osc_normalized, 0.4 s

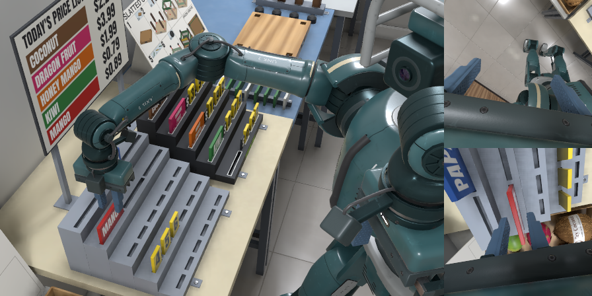R 580 -179 192, -1 0 -100, -86 51 0, 28. L 269 319 543, 0 0 -100, 0 -100 0, 110. Base. Camera 516 598 1025, -17 -73 -67, -98 21 1

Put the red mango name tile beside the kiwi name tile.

[0.025, 0.023, -0.165, 0.000, 0.000, 0.000, 0.49, 0.000, 0.000, 0.000, 0.000, 0.000, 0.000, -1.00, 0.000, 0.000, 0.000]
